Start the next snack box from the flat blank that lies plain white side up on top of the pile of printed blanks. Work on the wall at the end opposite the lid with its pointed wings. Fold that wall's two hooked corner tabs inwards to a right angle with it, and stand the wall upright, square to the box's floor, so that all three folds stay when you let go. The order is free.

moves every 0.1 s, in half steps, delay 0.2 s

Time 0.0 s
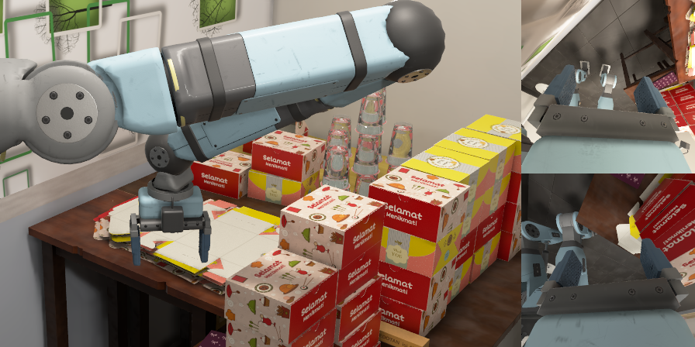C522 R472664551500600500598500519094e548564516 L368643625500600500598500519094e313636551

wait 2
R501500501
R504502504500504500500
R508504509500506500500e501508496
R511504512500506500500e504514490
R512504513500508500500e506508490
R515506516501510499500e505510491
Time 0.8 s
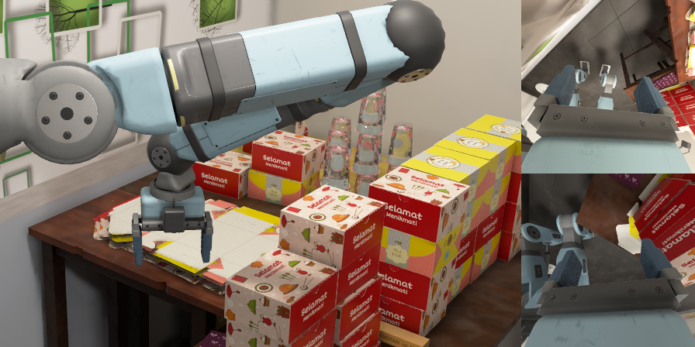C522 R473665553500600500599500517094e549565516 L368643625500600500598500519094e313636551

R518508519501512499500e505516488
R518510522501512501500e505520486
R518510524501514501500e506520487
R520512526501516501500e506518490
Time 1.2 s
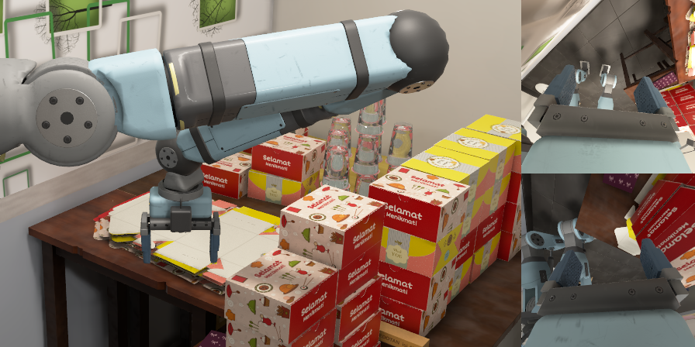C522 R476666556501600500600499509094e550567513 L368643625500600500598500519094e313636551

R521512527499516501500e504522493
R522514530499516501500e505526491
R520516531500518503500e504528493
R519516533500518503500e505532491
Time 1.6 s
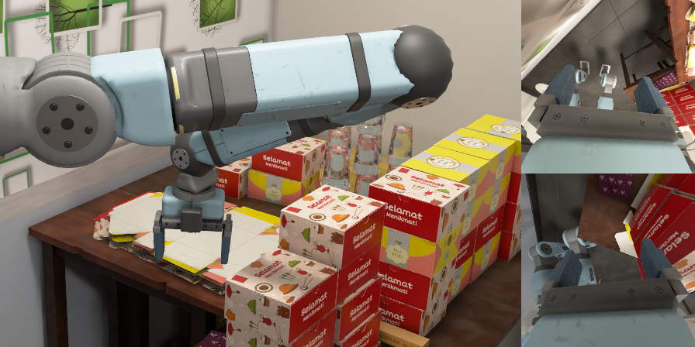C522 R481669562499600500600501498094e551572511 L368643625500600500598500519094e313635551

R519516533499516501500e503534497
R518518534499516501500e500532503
R515518537499518504500e499530507
R512518538499516504500
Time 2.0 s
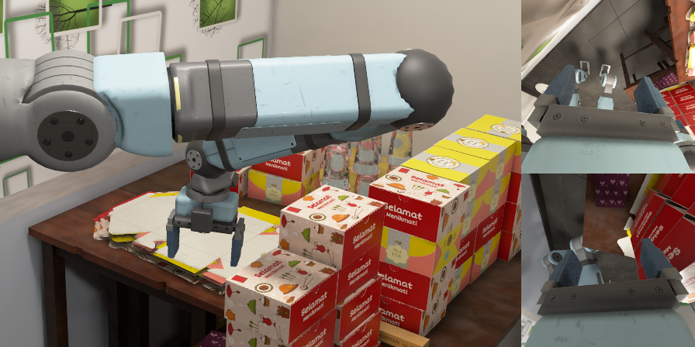C522 R484672568497600500599503486094e552579510 L368643625500600500598500519094e313636551

R511518539497514503500
R508518542497514503500e497536516
R505516545499514501500e493524523 Le500498497
R504512547499514501500e492520527
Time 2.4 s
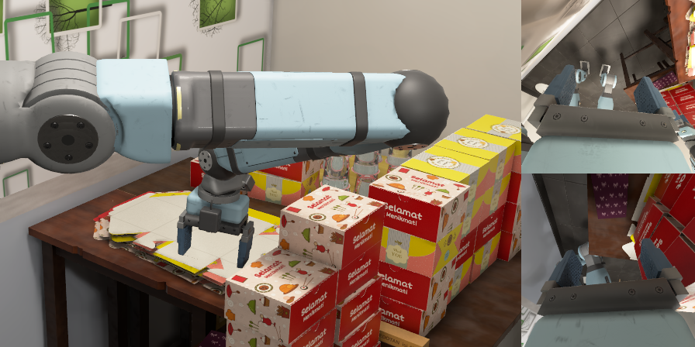C522 R488676577495600499596505472094e551586511 L368643625500600500598500519094e313636551

R504512549499514501500e489524530
R503510551499512501500e490520529
R503506548499510501500e489514530
R502502549500510500500e487508536
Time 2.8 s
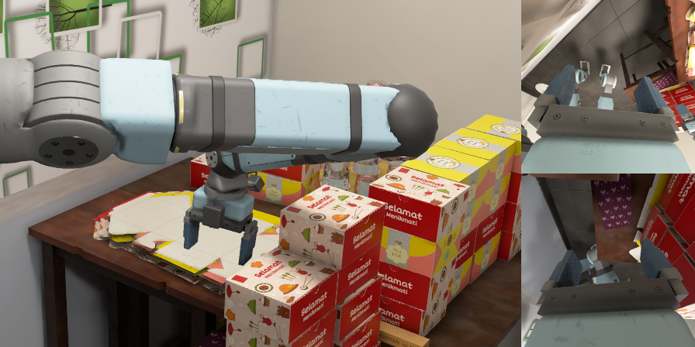C522 R489679587493600498592506462094e549592517 L368643625500600500598500519094e314636551

R502500549499508499500e487504536
R502496549499508499500e486506533
R503494548500508497500e485502535
R504490547500508497500e485496535
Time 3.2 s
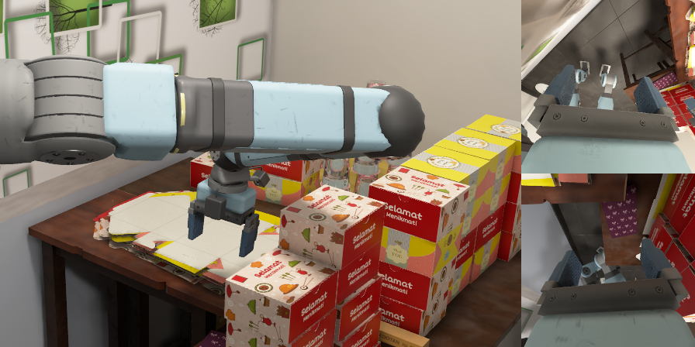C522 R490680598492600497589506456094e547594525 L368643625500600500598500519094e314636551

R504486547500506497500e488494529
R507486544501506496500e488488529
R507486541503506497500e486486531
R507482541503506497500e489488525
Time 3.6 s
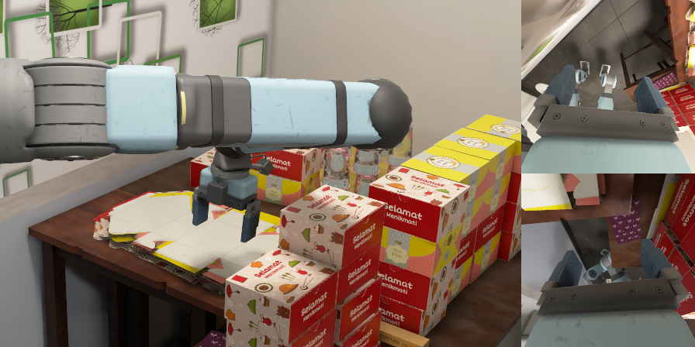C522 R491678609494600497587504451094e543594532 L368643625500600500598500519094e314636551

R508482536501504496500e487488526
R509482532501504496500e490486520
R507482531501504496500e491490516
R507484525503504497500e492488515
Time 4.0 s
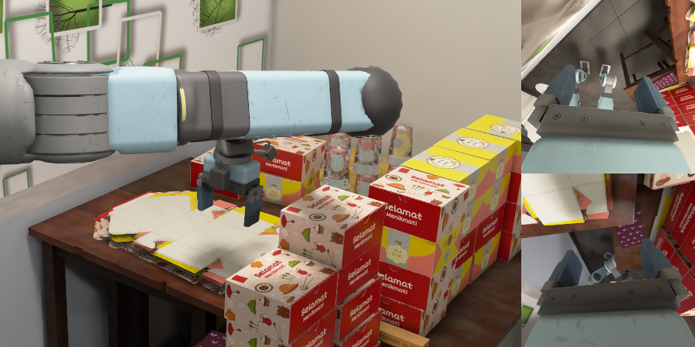C522 R492675617497600498585502447094e541591538 L368643625500600500598500519094e314636551

R505486521501504499500e492488515
R505488518501504499500e495492509
R505490512e496492507
R503494508501500499500
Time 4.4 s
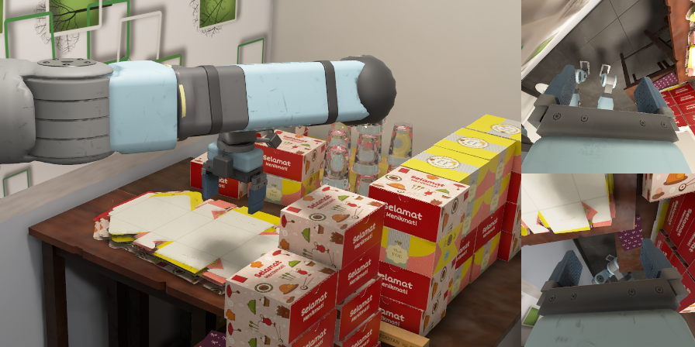C522 R494671623499600499583501444094e539588541 L368643625500600500598500519094e313636551

hold
hold
hold
R501502501 L500502500
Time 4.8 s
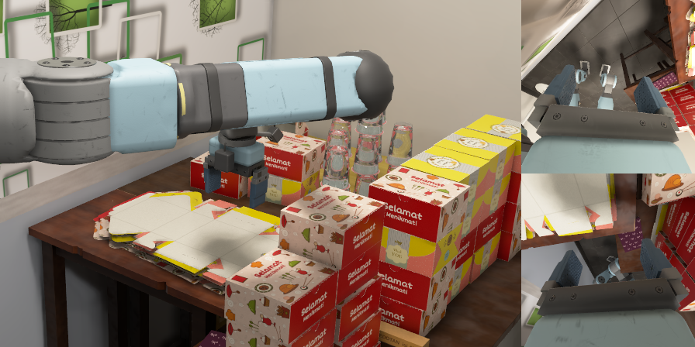C522 R494670625500600500583500444094e538587543 L368643625500600500598500519094e313636551

R501512501e499512501 L500512500e500512500
R500528500e500528500 L500530500e500528500
R500544500e499538501 L500544500e499540499
R500548500e497540503 L500548500e499542499
R500542500e499540501 L500542500e500540500
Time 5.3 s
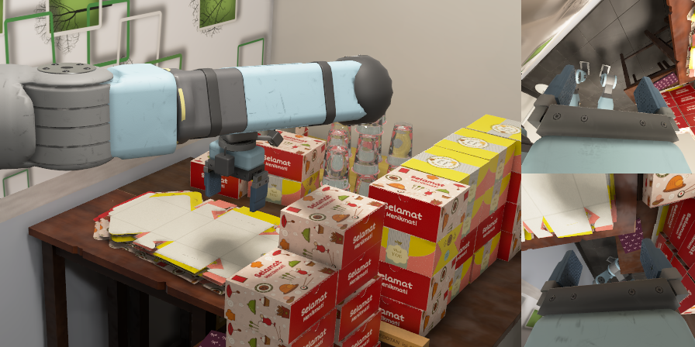C522 R495673625500600500583500444094e538590543 L368647625500600500598500519094e313639551

R501540499e500540500 L500540500e500540500
R501538499e500540500 L500538500e501540501
R500528500e501538499 L500530500e500536503
R500512500e501522499 Le500520503
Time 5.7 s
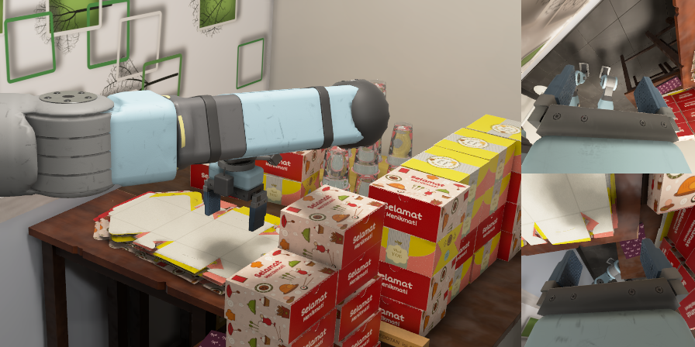C522 R495683625500600500583500444094e538599543 L368656625500600500598500519094e313648550

hold
hold
hold
hold
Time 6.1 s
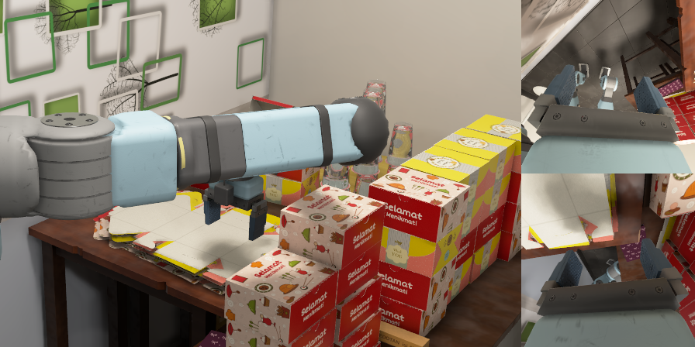C522 R495686625500600500583500444094e538604542 L368660625500600500598500519094e313653551

R507522525
R513540549500500500497
R516546557
R518546558501500501500
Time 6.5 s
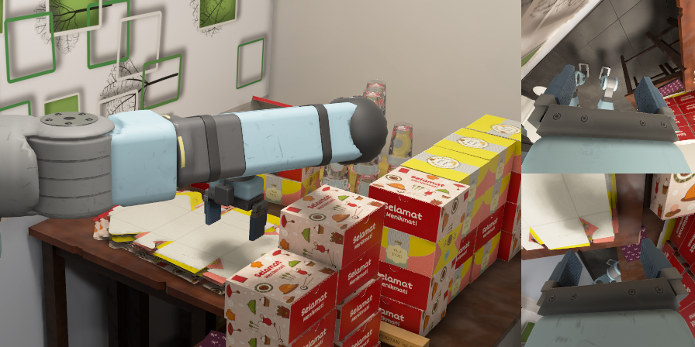C522 R495688627500600500583501444094e537605544 L368660625500600500598500519094e313653551

R517544556
R517544556501500501497
R516544557
R514544553
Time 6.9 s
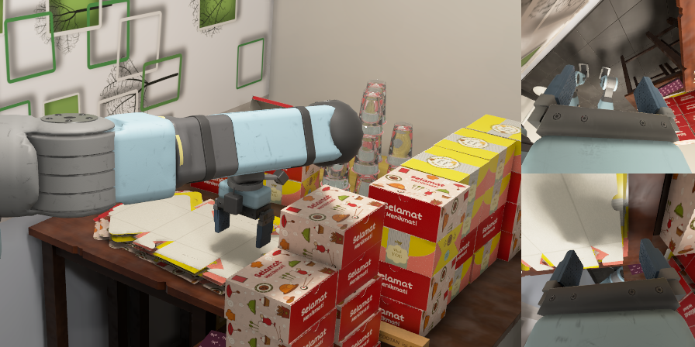C522 R499698640499600500583501444091e529610554 L368660625500600500598500519094e313653551

R509536532
R503526511
R501512501
L500500500
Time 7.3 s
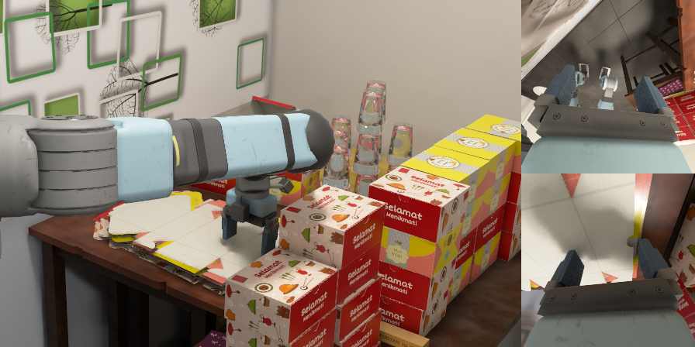C522 R502707650498600500583502444088e521617562 L368660626500600500598500519094e313653551

hold
hold
R500502500
R500504500e497496503
R499508501e496498502
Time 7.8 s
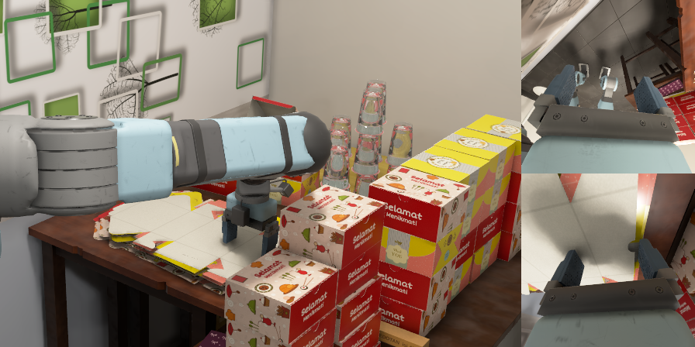C522 R502709650498600501583502444088e520618562 L368660626500600500598500519094e313653551

R500508503e496502502
R501510501e496504502
R501510501
R500510500
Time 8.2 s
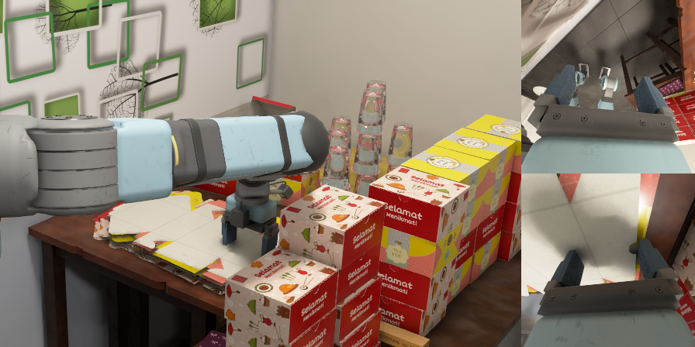C522 R502711651498600501583502444088e519618563 L368660625500600500598500519094e313653551

R501514499
R500502500
hold
hold
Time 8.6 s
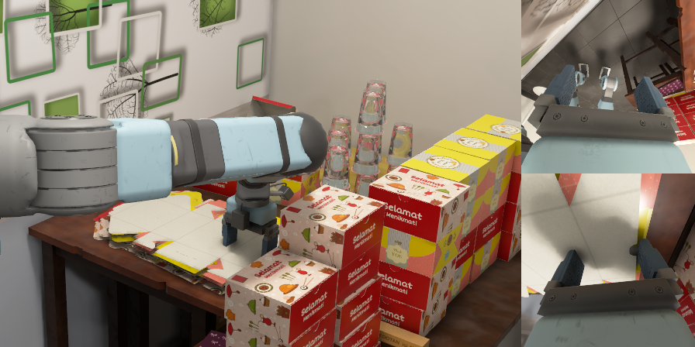C522 R502711651498600501583503444087e519618563 L368660625500600500598500519094e313653551

hold
hold
hold
R500506497500500500500
R500508497500498500497
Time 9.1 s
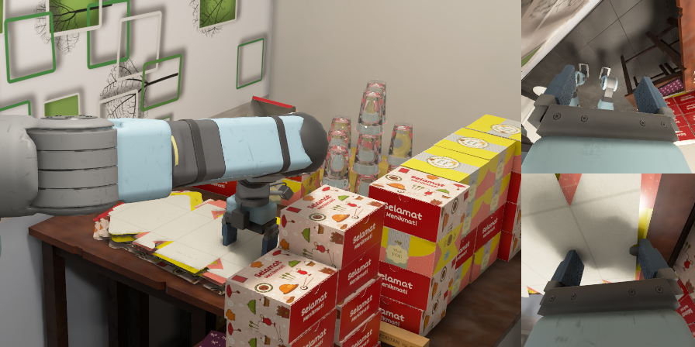C522 R502711651498600501583502444088e519618563 L368660625500600500598500519094e313653551

R500508497500498500500
hold
R501508499499500499497
hold
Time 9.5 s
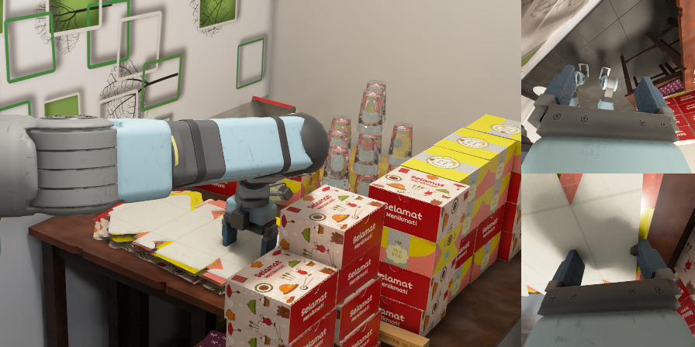C522 R502711651497600502583503444085e519618563 L368660625500600500598500519094e313653551

hold
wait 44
R501506499
R500504500494500492500
R500502500491500486500
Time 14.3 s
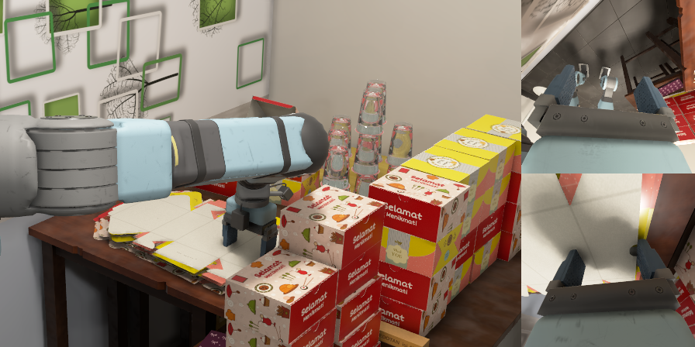C522 R502711651497600502583503444083e519618563 L368660625500600500598500519094e313653551

R497498500489500482500
R497498500488500481497
R499496501488500481496
R499496501488500481510
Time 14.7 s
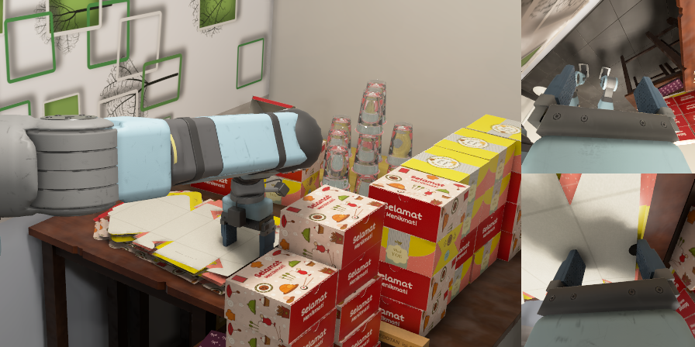C522 R502710651505600497583494444083e517618565 L368660625500600500598500519094e313653551

hold
R501504499
R505508497503500508500
R507514495509498516500
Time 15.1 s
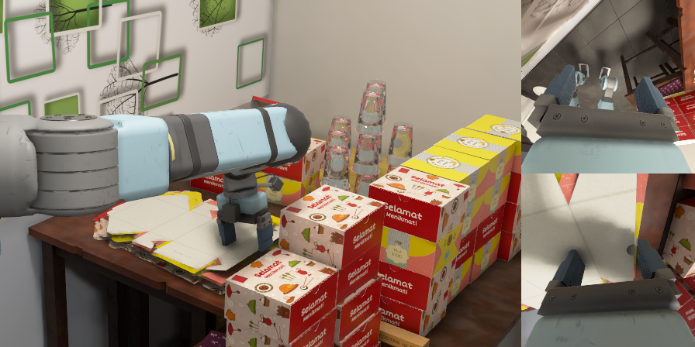C522 R502708651516598490581481445091e513617569 L368660625500600500598500519094e313653551

R507518495514498520500
R504520496515500522500
R503514497509500514500
R503508497502500504500
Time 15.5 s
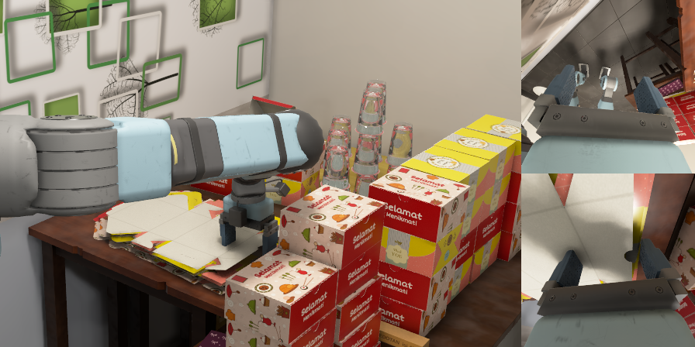C522 R502710650503600498583497444093e517618565 L368660625500600500598500519094e313653551

hold
R503506500
hold
R500506500499500499482
R495506503
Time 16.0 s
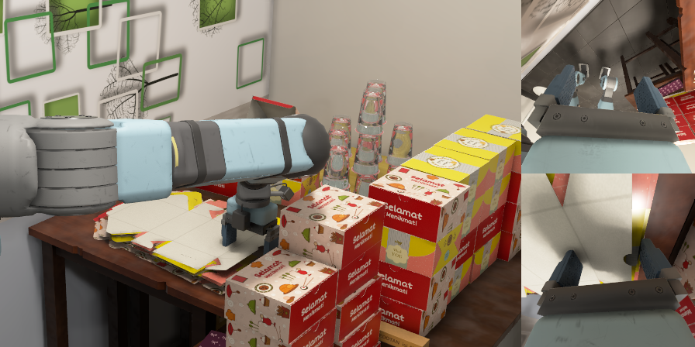C522 R503711650498600501583502444093e520619562 L368660625500600500598500519094e313653551

R488506505498500496481
R490500505489500485500
R495494503481500473500e460490536
R495492503477500466500
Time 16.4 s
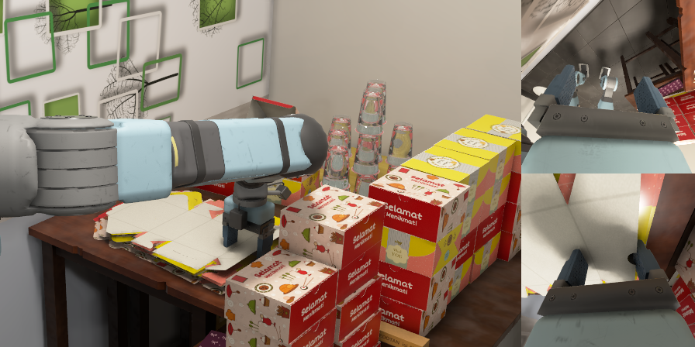C522 R501711651500600500583500444074e519619563 L368660625500600500598500519094e313653551

R495490503475500465496
R492490503475500465500
R492494503478500464496
R492494506478500464500
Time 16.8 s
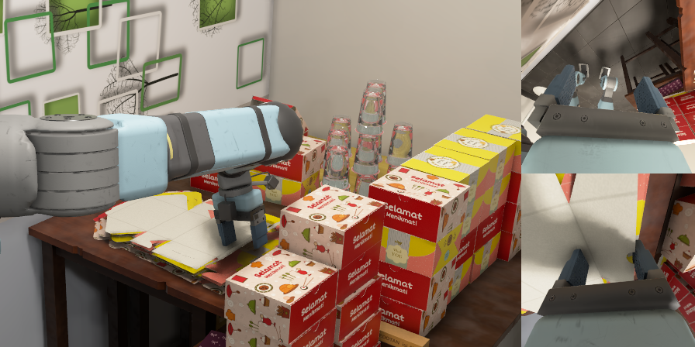C522 R500708652524596484579471446070e510617571 L368660625500600500598500519094e313653551

R492496506475500465495
R492496506475500465500
R490496505478500467500
R492500503486500480500
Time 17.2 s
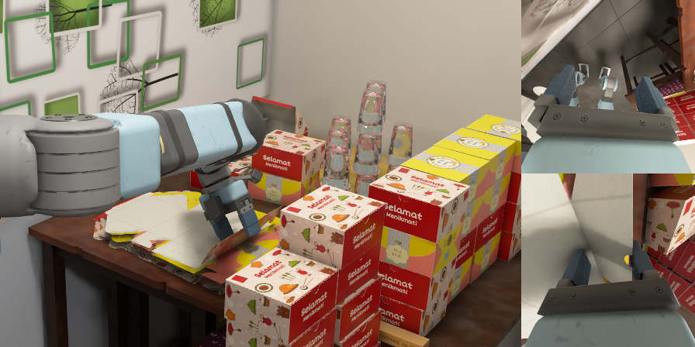C522 R498705653547582468568443454063e495619580 L368660625500600500598500519094e313653551

R496504502
hold
R500506500 L501500501
R500506500500500500511
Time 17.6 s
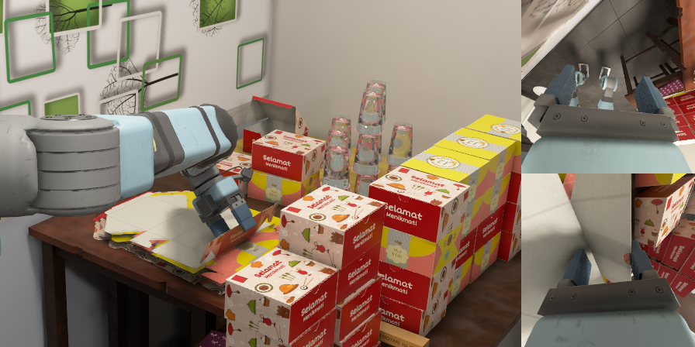C522 R497704653556573462561432459062e483624584 L368660625500600500598500519094e313653551

R503500497503500505500e518482498
R507494495509500514500
R505498494520500529500
R505502497528500544493
R503500500533500550500
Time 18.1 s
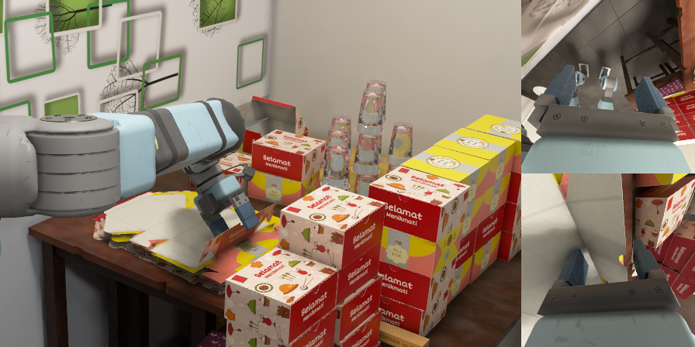C522 R498703653553577464564436457073e488620583 L368660625500600500598500519094e314653551

R500502500533500550500
R497506500533500550493
R499506501533500548500 L500502500
R500502503522500530493e542498465
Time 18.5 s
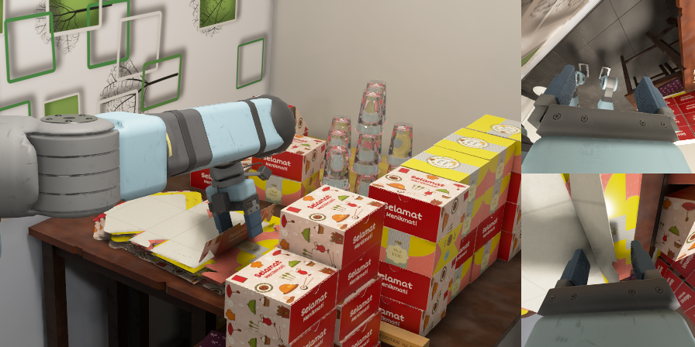C522 R498704652523596484580472446066e509615572 L368660625500600500598500519094e314653551

hold
R496500502500500503493
L499502501
R501500499500500500493
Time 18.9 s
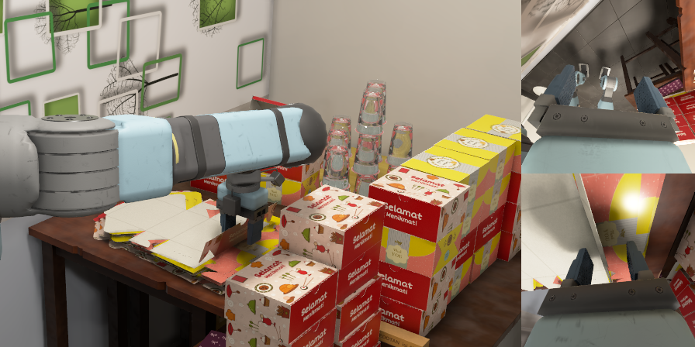C522 R498704653501600500583499444054e518615565 L368660625500600500598500519094e313653551

hold
R500500500500500500493
L500500500
R501500501500500500493
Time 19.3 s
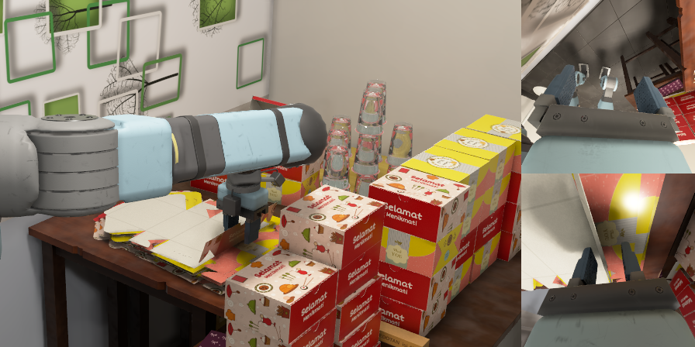C522 R498705652500600500583499444040e518615565 L368660626500600500598500519094e313653551

hold
R500500500500500500493
hold
R500500500500500500493
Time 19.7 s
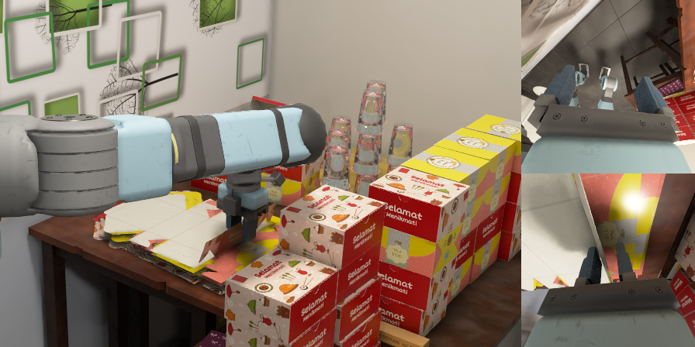C522 R498705653500600500583500444026e518615565 L368660626500600500598500519094e313653551

hold
R500500500500500500495
hold
R500502500500500500497
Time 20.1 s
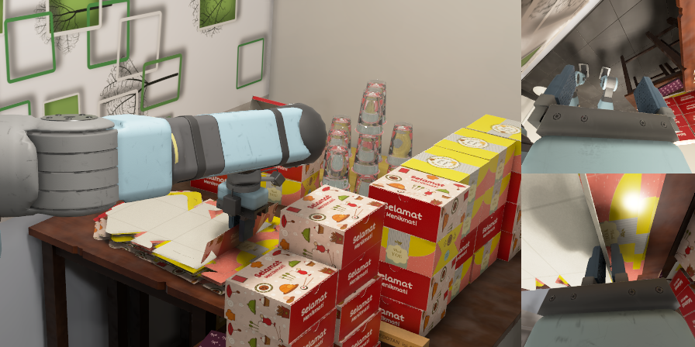C522 R498704653500600500583500444012e518615565 L368660626500600500598500519094e313653551

hold
R500500500
hold
R500500500500500500497
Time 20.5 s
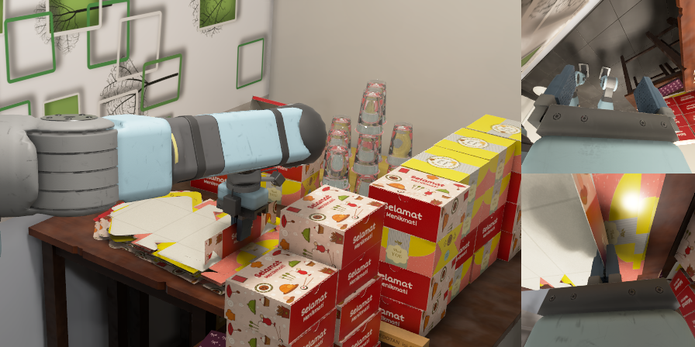C522 R498704653500600500583500444001e518615565 L368660625500600500598500519094e313653551

hold
hold
R500500500500500500521
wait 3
R491500486
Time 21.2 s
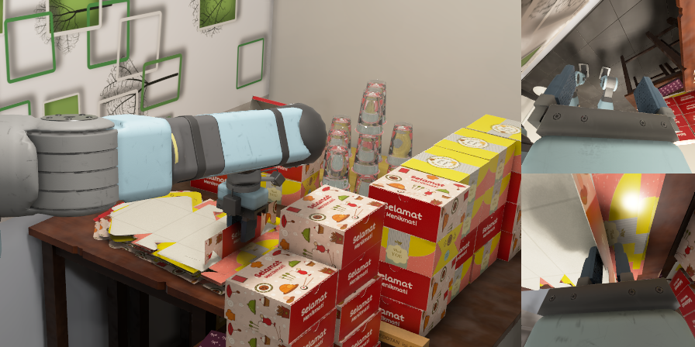C522 R498704653500600500583499444022e518615565 L368660626500600500598500519094e313653551

R477496463
R463494443
R452492428501500501497
R452492428
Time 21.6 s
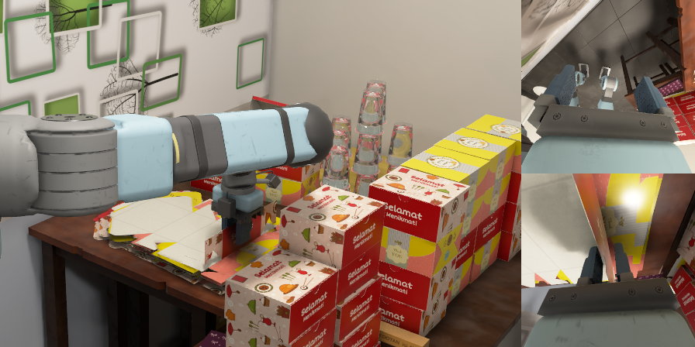C522 R495704647501600500583499444022e521614563 L368660626500600500598500519094e313653551

R458492436e525484474
R472496456e513486488
R488500481e505496494
hold
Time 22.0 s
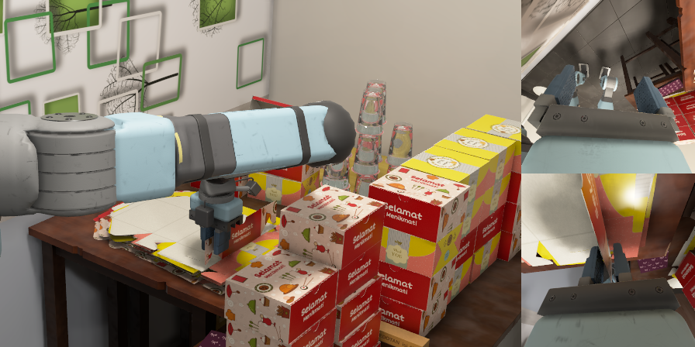C522 R485702633500600501583500444019e528611555 L368660626500600500598500519094e313652551

R500500500
hold
R500500500499500499493
R500500500
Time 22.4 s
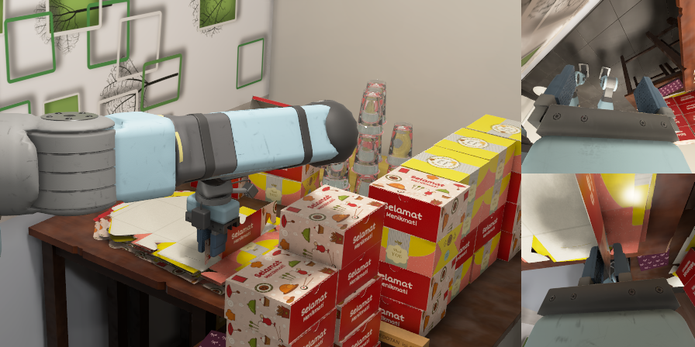C522 R484702631500600500583500444019e529610555 L368660626500600500598500519094e313652551

R497500500499504501500
R499498501497510503495
R496498504496522502500
R492500509497538500497
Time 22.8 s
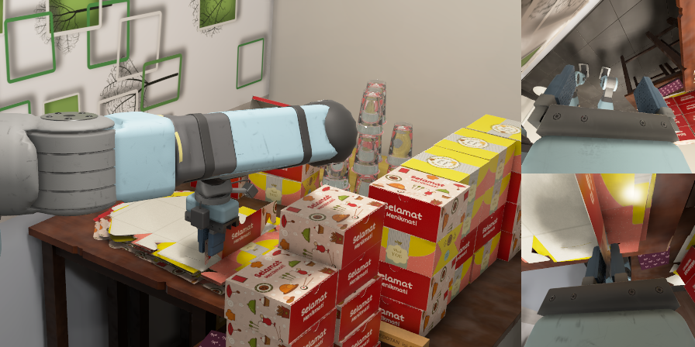C522 R484702631500600499582500442005e529610555 L368660626500600500598500519094e313652551

R489502512500554500500
R490502515500566500500e489500512
R490500518499572499500e485498516
R491500519499576499500e485502516
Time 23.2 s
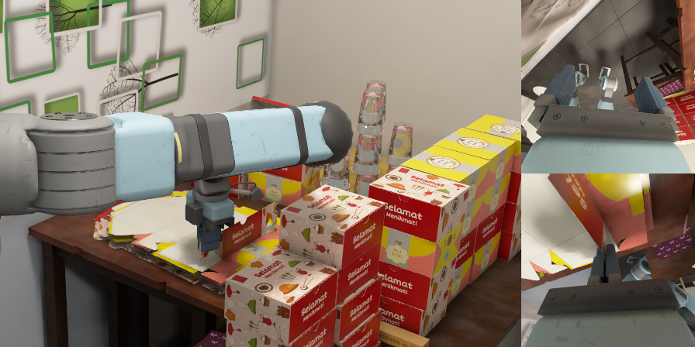C522 R482702633499600498558499419001e527611556 L368660625500600500598500519094e313652551

R494502522499578499500e487504512
R499502523499578499500e485504514
R500502521499574499500e487502512
R504502520499570499500e489502509
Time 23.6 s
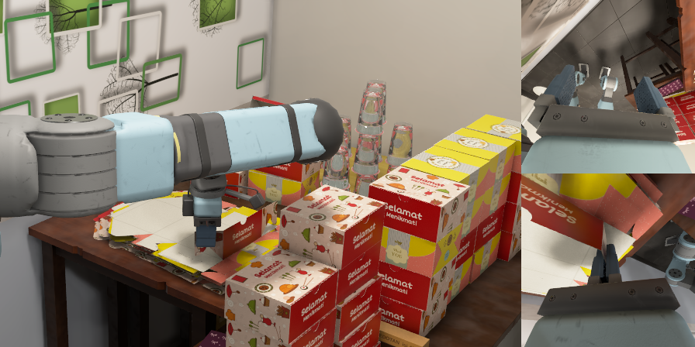C522 R480702638499600498504498400001e524611560 L368660625500600500598500519094e313653551

R504502517500564500500e492502506
R505502512500554500500e493502507
R506502508497538500500
hold
